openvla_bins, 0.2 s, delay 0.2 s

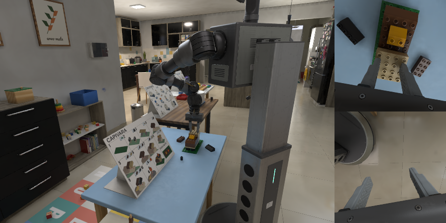R 668 35 1411, 3 95 30, 22 -30 93, 74. L 180 126 1291, 3 95 30, -92 -9 38, 38. Base. Camera 619, -3 -95 -30

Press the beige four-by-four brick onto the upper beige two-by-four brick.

128 128 128 128 128 128 172 128 122 126 128 128 128 89 128 128 128
